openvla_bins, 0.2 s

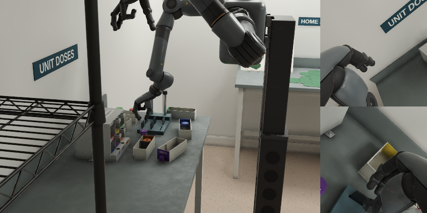R -85 53 2073, 0 95 32, -98 -6 20, 16, tips 17 31 123, 25 64 124, 6 64 124, -13 41 67. L -82 -256 1356, 0 95 31, 98 7 -20, 96, tips 17 13 122, 29 -106 123, 6 -107 125, -13 -40 67. Base. Camera 771, 0 -95 -31

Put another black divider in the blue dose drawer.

127 136 131 128 129 128 44 128 128 128 128 128 128 128 128 128 128 128 128 128 128 128 128 128 128 255 128 128 128 128 128 128 128 128 128 128 128 128 128 128 128
